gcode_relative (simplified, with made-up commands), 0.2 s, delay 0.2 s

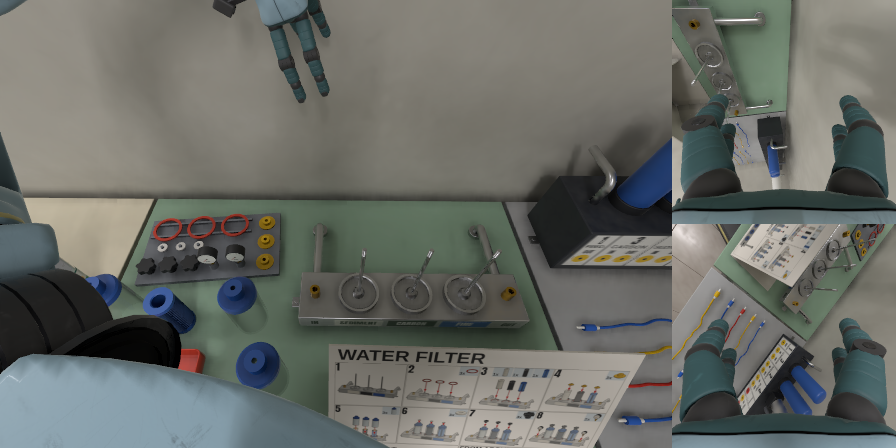R 375 -436 1254, 12 47 -88, 34 81 48, 112, tips 19 -66 131, 19 66 131, -19 66 131, -19 -66 131. L 546 267 1259, 28 -23 -93, 90 41 17, 112, tips 19 66 131, 19 -66 131, -19 -66 131, -19 66 131. Base. Head 25 54. Camera 119 29 1502, 53 25 -81, 42 -91 0

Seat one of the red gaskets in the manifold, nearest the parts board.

T1 G91 G1 X-0.6 Y-0.1 Z0.1
T2 G91 G1 X-59.5 Y85.0 Z-19.2 A7.9 B9.2 C9.5 S111.7
